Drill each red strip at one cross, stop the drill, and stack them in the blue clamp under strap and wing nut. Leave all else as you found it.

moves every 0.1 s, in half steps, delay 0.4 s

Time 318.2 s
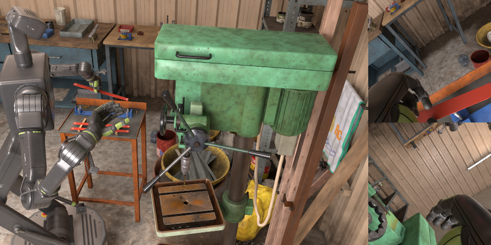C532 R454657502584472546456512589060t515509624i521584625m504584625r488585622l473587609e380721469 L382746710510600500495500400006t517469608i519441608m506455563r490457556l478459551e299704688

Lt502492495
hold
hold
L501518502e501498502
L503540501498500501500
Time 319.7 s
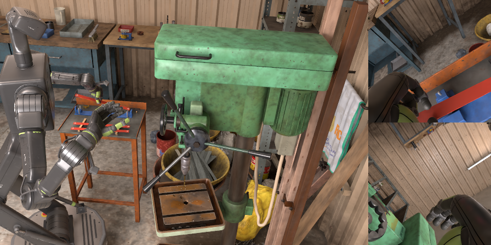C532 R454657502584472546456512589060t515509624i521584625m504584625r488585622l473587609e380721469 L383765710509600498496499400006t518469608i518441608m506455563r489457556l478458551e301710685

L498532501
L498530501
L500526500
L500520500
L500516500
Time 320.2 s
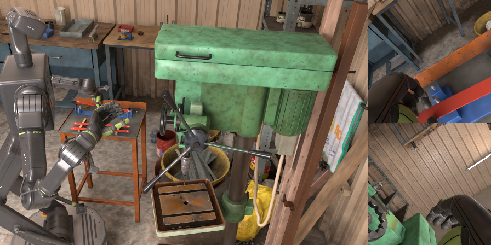C532 R454657502584472546456512589060t515509624i521584625m504584625r488585622l473587609e380721469 L383773710509600498496499400006t518468607i519440609m506455563r489457556l478458551e301713683

L497516499
L497516499
L498516501t500495498i501506499
Lt500498499i500502500
Lt500501500i500499501
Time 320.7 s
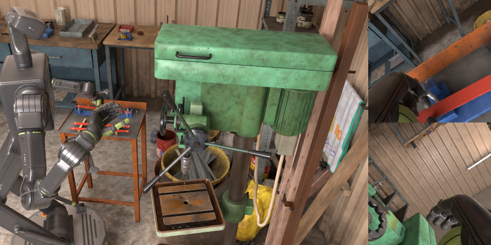C532 R454657501584472546456512589060t515509624i521584625m504584625r488585622l473587609e380721469 L383778711510600499496500400006t518468606i519439608m506455563r489457556l478458551e302715681

Lt500505502i499495500
Lt500506501i499493500m500500502r500501501l500501501
Lm500501503r500501502
Lm500501506r501503503l501502505
Lt499500500m500501507r500501506l501501504
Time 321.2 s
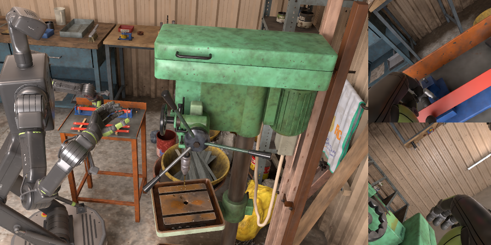C532 R454657502585472546456512589060t515509624i521584625m504584625r488585622l473587609e380721469 L382780711509600498496499400005t518468605i519439608m506455563r489457556l478458551e302716680

Lt499500500m500500506r500501504
Lm500500505r500500503l501502503
Lr500500502l501502503
Lr500500502
Lm500500501r500500502
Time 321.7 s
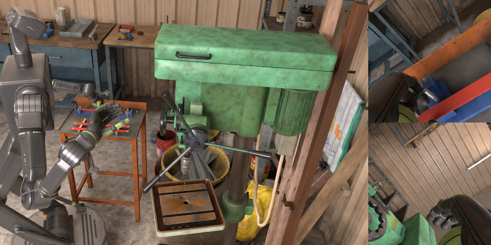C532 R454657502584472546456512589060t515509624i521584625m504584625r488585622l473587609e380721469 L382780711509600498496499400012t518472606i518433608m506457570r490460561l478460555e302716681

L500496500r500500502l500499501
L500480500r500500502e497486510
L500460500
L502446499l500500501
L504446492t500502500i499499499
L514458474
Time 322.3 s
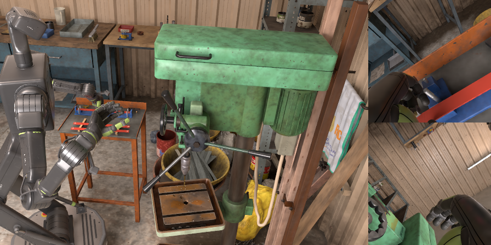C532 R454657502584472546456512589060t515509624i521584625m504584625r488585622l473587609e380721469 L382780711509600499496499400012t517472606i518433608m506457574r490460565l479462559e302716681

L525474452
L536488431e535532491
L543496416e548544484
L545500410503500501500e554552473
L545502410e558554466
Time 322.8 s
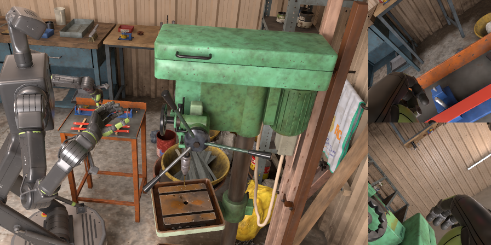C532 R454657502584472546456512589060t515509624i521584625m504584625r488585622l473587609e380721469 L383768708509600499496499400014t517474606i517432607m506457574r490460566l478461560e301712684

L541504416500502500500e555548464
L535512429
L521524458
L507530485
L500520500
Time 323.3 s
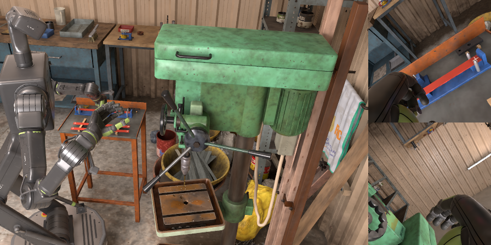C532 R454657502585472546456512589060t515509624i521584625m504584625r488585622l473587609e380721469 L395766683509600500496500400015t517474606i517432607m506457574r490460566l478461560e317727676

L498508501
hold
hold
hold
hold
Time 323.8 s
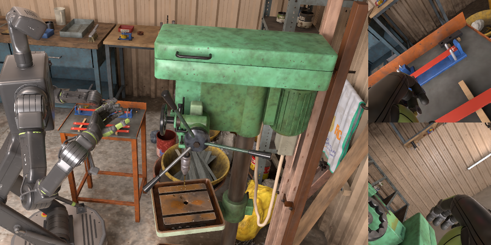C532 R454657502585472546456512589060t515509624i521584625m504584625r488585622l473587609e380721469 L399772675509600500495500400015t517474606i517432607m506457574r490460566l478461560e320731671

L499500503
L500500504
hold
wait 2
L483510500
L466522500
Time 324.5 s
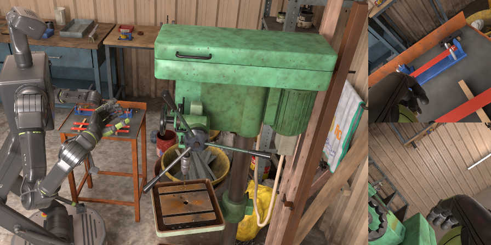C532 R454657502584472546456512589060t515509624i521584625m504584625r488585622l473587609e380721469 L399772676509600499495500400015t517474606i517432607m506457574r490460566l478461560e320731671

L456530502
L454532502
L462528501e465484504
L472522500
L484518502
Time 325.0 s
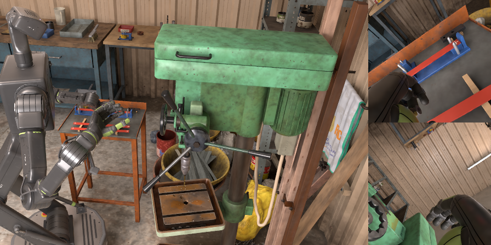C532 R454657502585472546456512589060t515509624i521584625m504584625r488585622l473587609e380721469 L394775676509600499495500400015t517474606i517432607m506457574r490460566l478461560e316730671

L492518501
L496520501
L498518501
L500510500
hold
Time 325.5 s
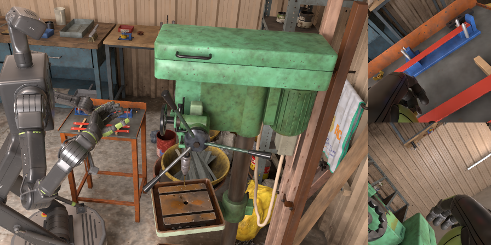C532 R454657502584472546456512589060t515509624i521584625m504584625r488585622l473587609e380721469 L386782676509600499495500400015t517474606i517432607m506457574r490460566l478461560e308726672

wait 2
Lt500495500i500504500
hold
Li500504500
Li500504500
Lt500504500i501505500
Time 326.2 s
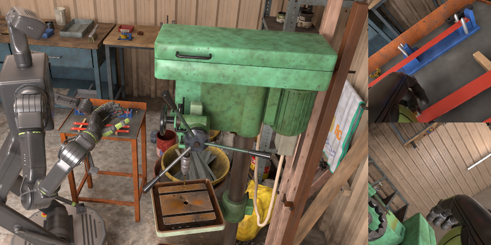C532 R454657502584472546456512589060t515509624i521584625m504584625r488585622l473587609e380721469 L386784676509600499495499400015t517474606i517432607m506457574r490460566l478461560e307727671

Lt500503500i500501500
Lt500499499i500501499m500500499r500500499l501500499
Lt501495499i501503498m500500497r500500497l501500497
Lt501495499i501504498
Lt501495499i501506498m500500497r500500497l501500497
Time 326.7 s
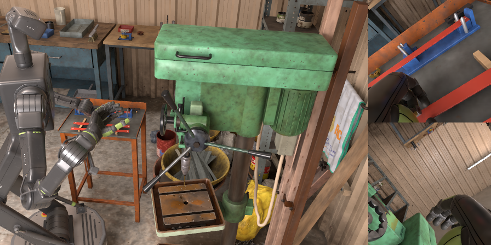C532 R454657502584472546456512589060t515509624i521584625m504584625r488585622l473587609e380721469 L386785676509600499495499400008t517470606i518438608m506457574r490460566l478461560e307727671

Lt500494498m500500497r500500497l501500497
L499492503m500500497r500500497
L499486503i501506498m500500497r500500497l500500498
L501480502i501505498m500500497r500500497l500500498
L503474501t500498499i500503499m500500497r500499498l500499498
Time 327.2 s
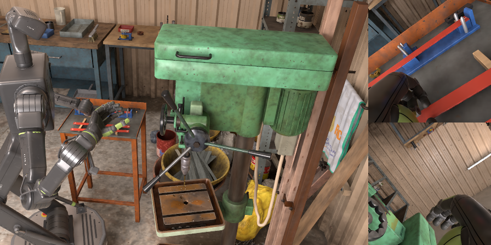C532 R454657502584472546456512589060t515509624i521584625m504584625r488585622l473587609e380721469 L386785676509600499495500400007t518469606i518439607m506457571r490460563l479461557e307727670

L504458500
L506440500e508492516
L506426500t501496498i501506498m500499500r499499500l500499501e514490520
L509416501t501495497i501507497r499498500l500499500e518494519
L509412501t501494497m500499499r500499499e526496518
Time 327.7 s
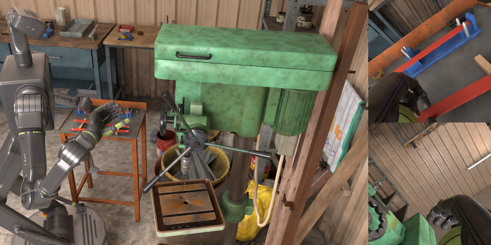C532 R454657502584472546456512589060t515509624i521584625m504584625r488585622l473587609e380721469 L386781676509600499495500400005t517468606i518439608m506457566r490460559l479461553e307726671

L507416502i501507497r500499498l500499499e529496519
L505430507e526484531
L506440515e530434581
L500450528t500493496m500500499r500499499l500500499e525388608
L489470555500498500500e492378588
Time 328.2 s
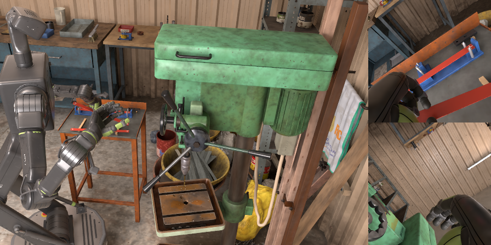C532 R454657502584472546456512589060t515509624i521584625m504584625r488585622l473587609e380721469 L388761676509600500495500400006t518469607i518440608m506456565r490458558l478459553e311725676

L479488576e462388557
L478496583499500498500e449398536
L478496583e456400525
L483496579e464422513
L486496571e461464498
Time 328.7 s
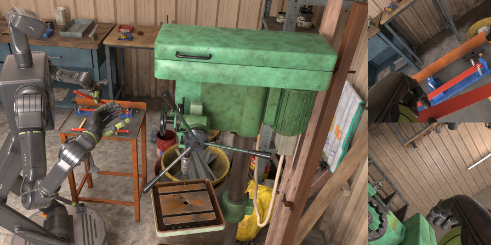C532 R454657502585472546456512589060t515509624i521584625m504584625r488585622l473587609e380721469 L388746682509600500495500400006t517469607i518440608m506455564r490457556l478458551e316705695

L486496561e463498486
L487496545502500499500e470510483
L494496524e481510490
Le497504497
hold
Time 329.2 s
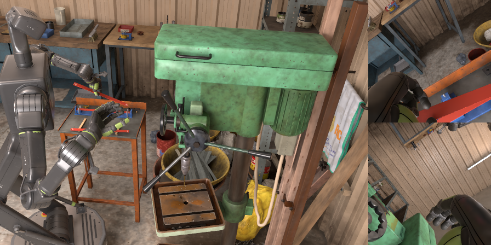C532 R454657502584472546456512589060t515509624i521584625m504584625r488585622l473587609e380721469 L383746706509600499495499400006t517469608i518440608m507455563r490457556l478458551e303684699

hold
L500498500
hold
L503510501t501492495i501505498m500499499
L506530500497502499500
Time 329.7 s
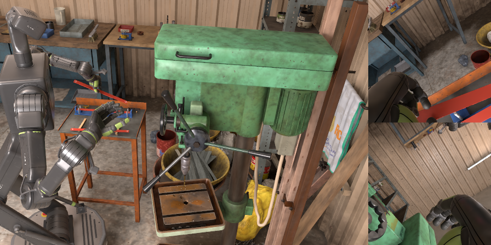C532 R454657502584472546456512589060t515509624i521584625m504584625r488585622l473587609e380721469 L382746710509600500495500400006t517469608i518440608m507455563r490457556l478458551e301685698

L509544501e517492511
L509546501
L507538502500502500500
L504530499
L501526497
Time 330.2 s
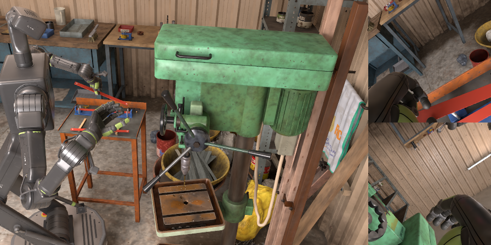C532 R454657502584472546456512589060t515509624i521584625m504584625r488585622l473587609e380721469 L383751710510600499494499400006t517468607i518440608m506455562r490457556l478458551e302685698

L499526498
L498526501e502518493
L496532500e500518494
L494538500
L494542500
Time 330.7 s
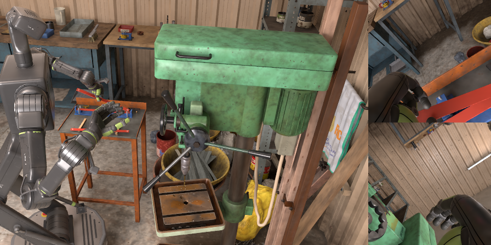C532 R454657502584472546456512589060t515509624i521584625m504584625r488585622l473587609e380721469 L384761710510600498493499400006t517468607i518440608m506454562r490457556l478458551e305688699

L496538500
L497532499
L499526498
L499522498
L500518500
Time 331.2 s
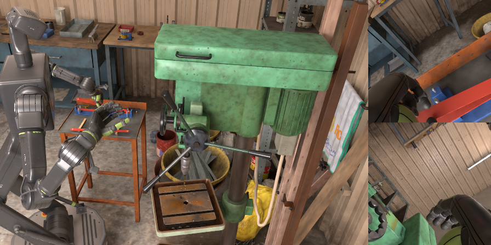C532 R454657502584472546456512589060t515509624i521584625m504584625r488585622l473587609e380721469 L383771711510600498494499400006t517468607i518440608m506454562r490457556l478458551e305695696

L500516500
L498512501
hold
Lt500496498i500503499
L501500502t500500501i500501500
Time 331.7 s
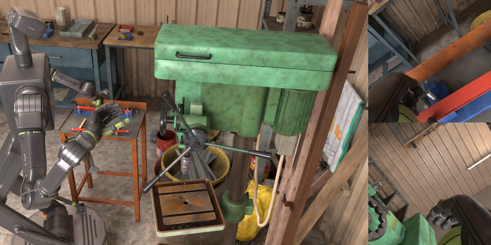C532 R454657502584472546456512589060t515509624i521584625m504584625r488585622l473587609e380721469 L383778710510599498494499400006t518469607i518440608m506454562r490457556l478458551e305701693

Lt500502500i500498500
Lt500505501i500496500
Lt500505499i500494499m500501503r500501502l500501501
Lt499503499i499496499m500502507r500500504l500500503
Lt499500499m500502507r500501504l500501503
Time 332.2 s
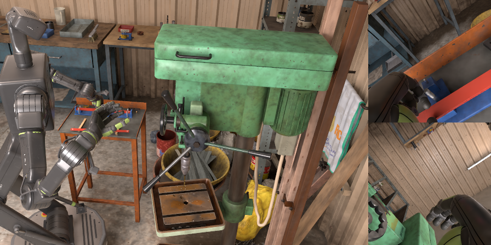C532 R454657502584472546456512589060t515509624i521584625m504584625r488585622l473587609e380721469 L382779710510599498494499400007t518469608i518439608m506454562r490457556l478458551e305702692

Lm500501507r500503504l501502506
Lm500500505r500502504
Lr500502504l500500503
Lr500500502l500500502
Lm500500501r500500502
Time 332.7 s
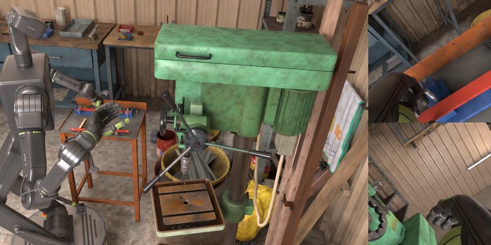C532 R454657502584472546456512589060t515509624i521584625m504584625r488585622l473587609e380721469 L382779710510599498494499400013t517473607i517434607m506457569r490458560l478459554e305703692

hold
L500488500r500500502
L500470500
L500452500e499460520
L501444497e502452523
L507448485t500501500i500499500
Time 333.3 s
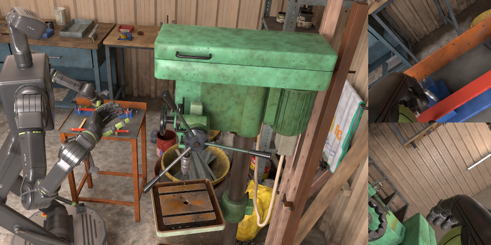C532 R454657502584472546456512589060t515509624i521584625m504584625r488585622l473587609e380721469 L382779710510599498494499400013t517473607i517433607m506457574r490460565l478461559e305703692

L513466461
L521484437500498500500i500499500
L528496415501498502500
L533498405501498502500
L534498402e547582461
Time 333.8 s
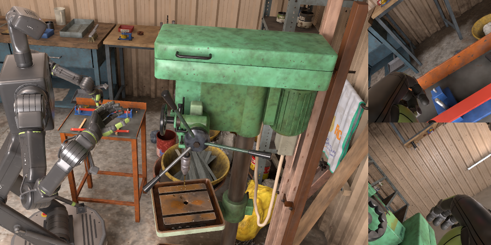C532 R454657502584472546456512589060t515509624i521584625m504584625r488585622l473587609e380721469 L383768709510599498493499400013t517473607i517433607m506457574r490460566l478461559e305694697

L536500401500498500500e555578458
L534500402500498500500e558576450
L532504409500498500500e557566447
L527510419501498502500e552554451
L521520441
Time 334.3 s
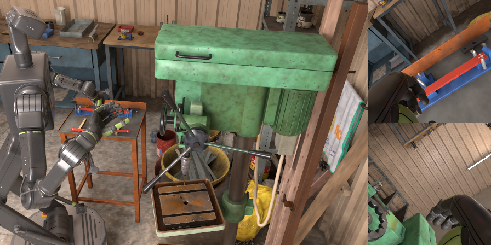C532 R454657502585472546456512589060t515509624i521584625m504584625r488585622l473587609e380721469 L390766686509600499495500400014t517474607i517432607m506457574r490460566l478461559e313712689

L508530471
L500528494
L498514501
hold
hold
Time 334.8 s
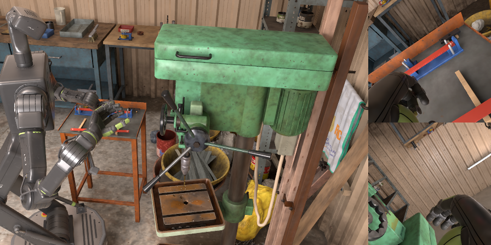C532 R454657502585472546456512589060t515509624i521584625m504584625r488585622l473587609e380721469 L398768663508600500497501400014t517474607i517432607m506457574r490460566l478461559e326729675

hold
L485512501
L470524499500498500500
L461530498500496500500
L459532498499496498500
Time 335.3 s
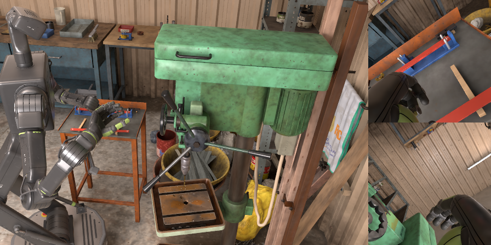C532 R454657502585472546456512589060t515509624i521584625m504584625r488585622l473587609e380721469 L398771662508600500497500400014t517474607i517432607m506457574r490460566l478461559e326730674

L465528498
L476522498500498500500
L487518500
L496518500
L498520501e503500501
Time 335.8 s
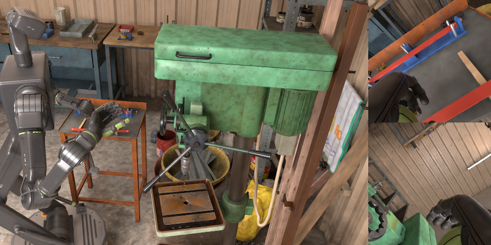C532 R454657502584472546456512589060t515509624i521584625m504584625r488585622l473587609e380721469 L388779662509600500500500400014t517474607i517432607m506457574r490460566l478461559e317728673

L498518501
L501510502
hold
hold
Lt500495500i500505500
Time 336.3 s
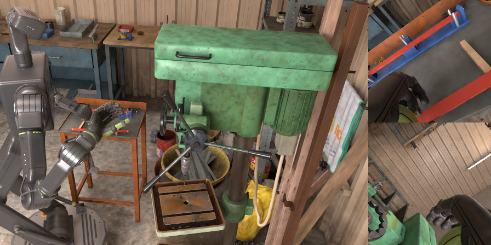C532 R454657502585472546456512589060t515509624i521584625m504584625r488585622l473587609e380721469 L387784661509600500500500400014t517474607i517432607m506457574r490460566l478461559e316728673

hold
Li500505500
Lt500503500i500505500
Lt500503500i500501500
Lt500499499i500502499m500500499r500499499
Lt501495498i501503498m500500497r500500497l501500497
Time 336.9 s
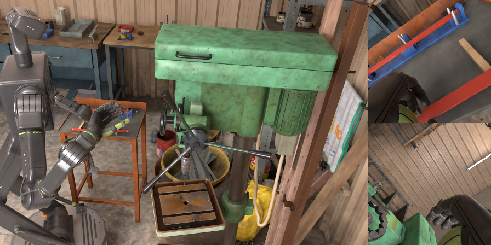C532 R454657502584472546456512589060t515509624i521584625m504584625r488585622l473587609e380721469 L387785661509600500500500400009t517471607i518436608m506457574r490460566l478461559e316729673

Lt501493497i501506497
Lm500500497r500500497
Lt500494498i501506498m500500497r500500497l501499498
L498498501m500500497r500500497l501499498
L498492501m500500497r500500497l500500498
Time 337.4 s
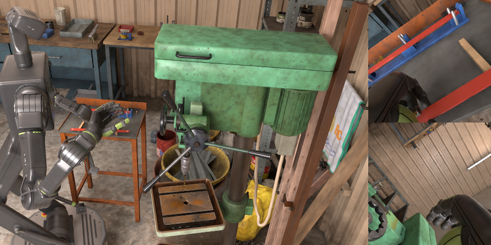C532 R454657502584472546456512589060t515509624i521584625m504584625r488585622l473587609e380721469 L387785661509600500500500400008t517471606i518439607m507457573r490460565l478461559e316729673

L501484502i501507497m500500497r500500497l500500498
L501480502
L503474501m500500497r500499498l500499498
L505460502
L507444502
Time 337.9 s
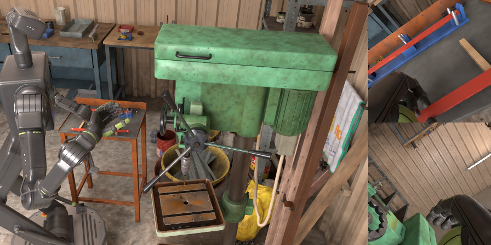C532 R454657502585472546456512589060t515509624i521584625m504584625r488585622l473587609e380721469 L387784661509600500500500400006t518468606i518439608m507457568r490460561l479460555e316728673

L507444502i501505498m500499499r499499498l500499499
L507452502e517496511
L511456496499502498500e506514481
L511454496m500499499r500498499e479554403
L507444506498498501500e479572352
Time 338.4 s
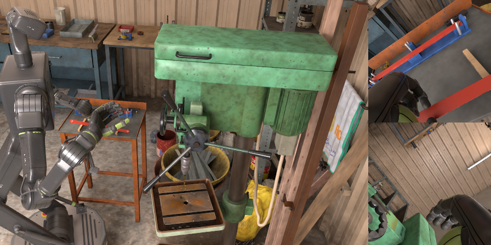C532 R454657502584472546456512589060t515509624i521584625m504584625r488585622l473587609e380721469 L388773662509600500500500400005t517469607i518440607m507457564r491459558l479459552e318728675

L502430516e506562346
L501434538e527536400
L502448563503500501500e531516463
L503458578e533508492
L502466580e533506496
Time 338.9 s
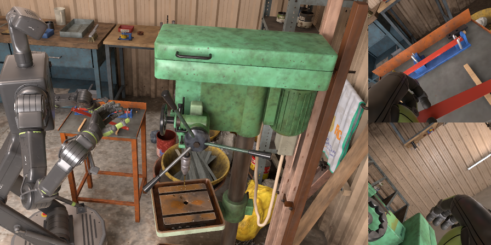C532 R454657502585472546456512589060t515509624i521584625m504584625r488585622l473587609e380721469 L390761662509600499500499400006t517469607i518440607m507455563r490457556l478458551e316737658

L492476580500502500500e517500511
L481486580e493494528
L475494582501504497500
L473498583499504498500
L473498581499504498500
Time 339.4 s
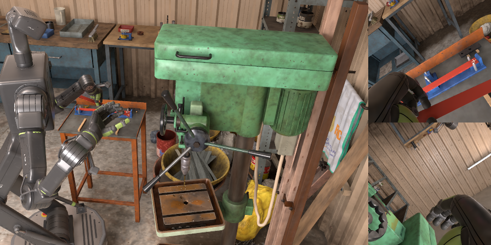C532 R454657502585472546456512589060t515509624i521584625m504584625r488585622l473587609e380721469 L391748678508600500500500400006t517469607i518440607m507455563r490457556l478458551e324742645

L476498577501504497500t501494496i501504499
L479498563
L485498544500502500500
L492498524e490494512
Le492496507
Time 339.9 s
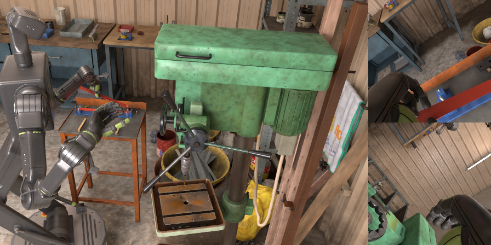C532 R454657502584472546456512589060t515509624i521584625m504584625r488585622l473587609e380721469 L385746700509600498496499400006t517469607i518440607m507455563r490457556l478458551e320740652

L498498501502500499500
hold
hold
L511518500500508500500
L518536502500516500500
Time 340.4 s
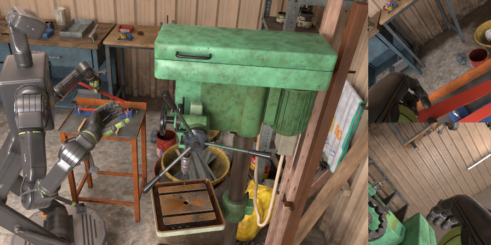C532 R454657502584472546456512589060t515509624i521584625m504584625r488585622l473587609e380721469 L382746711510600498495499400006t518469607i519440608m507455563r490457556l478458551e318738657

L516540503500516500500
L512534504500512500500
L507528502
L502526499
L496528500
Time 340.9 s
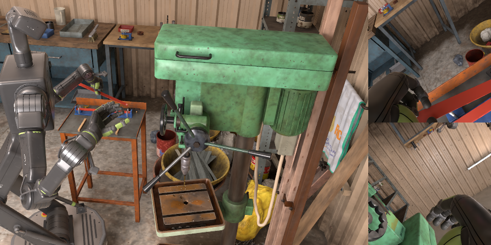C532 R454657502585472546456512589060t515509624i521584625m504584625r488585622l473587609e380721469 L384752711510600498487499401006t518469607i519440608m507455563r490457556l478458551e316738655

L492532501
L489536500
L489538500
L491542499
L494542500
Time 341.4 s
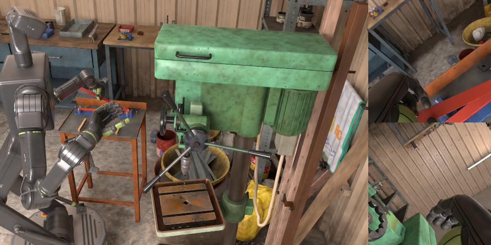C532 R454657502585472546456512589060t515509624i521584625m504584625r488585622l473587609e380721469 L385759711509600498483499401006t518469607i519440608m507455563r490457556l478458551e314738653

L496538501
L498532501
L500526500
L500520500e494498500
L500516500
